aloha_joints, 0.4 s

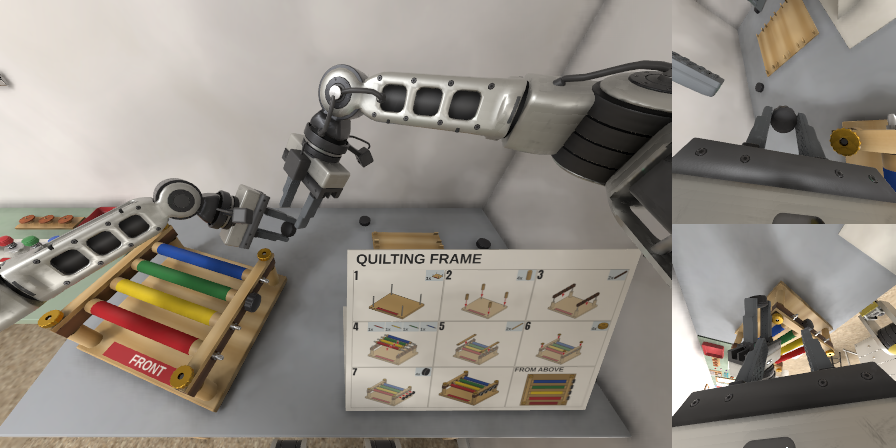R joints 95 14 -93 82 -67 68 117, 440 75 242, -13 43 -89, -80 -58 -16, 48. L joints 44 50 -52 105 85 -51 -98, 482 109 153, 30 -70 -65, -58 41 -71, 33. Torso joints 433. Base. Head 0 45. Camera 121 0 528, 71 0 -71, 0 -100 0
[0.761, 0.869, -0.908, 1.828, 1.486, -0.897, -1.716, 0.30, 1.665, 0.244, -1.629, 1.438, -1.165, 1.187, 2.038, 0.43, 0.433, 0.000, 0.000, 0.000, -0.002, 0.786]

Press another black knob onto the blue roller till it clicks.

[0.613, 1.025, -0.832, 2.041, 1.619, -0.661, -2.143, 0.00, 1.665, 0.245, -1.629, 1.439, -1.167, 1.187, 2.035, 0.43, 0.432, 0.000, 0.000, 0.000, -0.001, 0.786]
